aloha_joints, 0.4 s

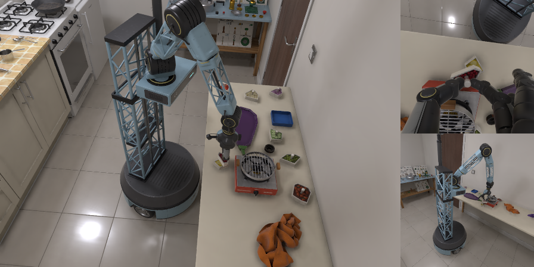R joints 46 37 26 126 -33 25 -107, 522 -194 138, -2 4 -100, -40 92 5, 9, tips 0 -17 175, 30 105 172, 0 15 177, -30 107 171. Torso joints 606. Base. Camera 731 -1133 1278, -24 65 -72, 92 40 5
[0.797, 0.646, 0.447, 2.205, -0.573, 0.438, -1.871, 0.06, 0.000, -0.017, 0.175, 0.030, 0.105, 0.172, 0.000, 0.015, 0.177, -0.030, 0.107, 0.171, 0.606, 0.000, 0.000, 0.000]

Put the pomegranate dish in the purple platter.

[0.531, 0.575, 0.315, 2.290, -0.370, 0.333, -1.339, 0.00, 0.000, 0.000, 0.167, 0.030, 0.097, 0.175, 0.000, -0.014, 0.163, -0.030, 0.109, 0.170, 0.606, 0.000, 0.000, -0.001]
